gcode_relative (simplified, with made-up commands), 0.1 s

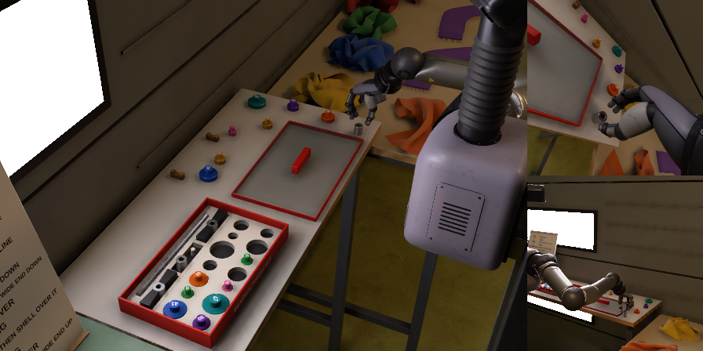R 358 -420 47, 0 0 -100, 94 -33 0, 28, tips 13 19 104, 20 60 105, 5 59 105, -9 34 55. Base. Camera -40 882 914, 35 -71 -61, -89 -45 0

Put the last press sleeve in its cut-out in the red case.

G91 G1 X0.8 Y0.6 Z-0.7 A0.0 B0.0 C0.0 S28.5
